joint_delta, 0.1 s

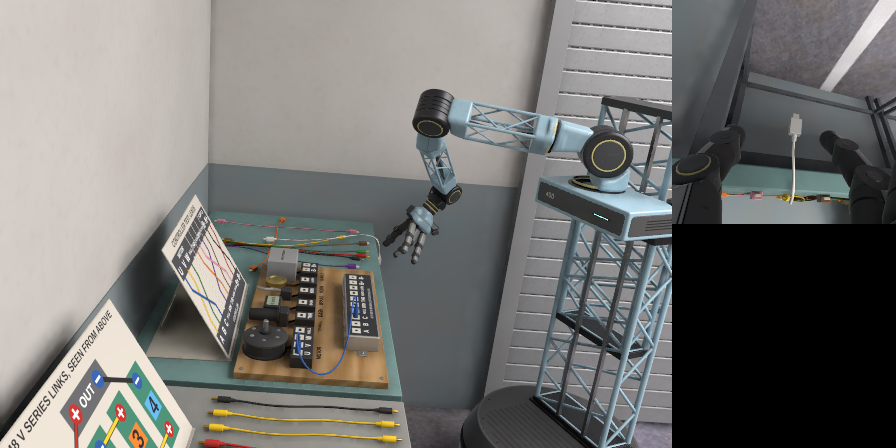R joints 34 81 -47 110 -56 -79 -59, 385 -562 785, 64 -9 -77, 13 99 -1, 82, tips 0 -55 185, 30 122 159, 0 50 186, -30 125 157. Torso joints 629. Base. Camera 1528 1372 1612, -40 -86 -32, -92 39 8

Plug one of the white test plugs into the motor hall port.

R500500500500500500500482t500508499i500503497m500487499r500499501 B500500500
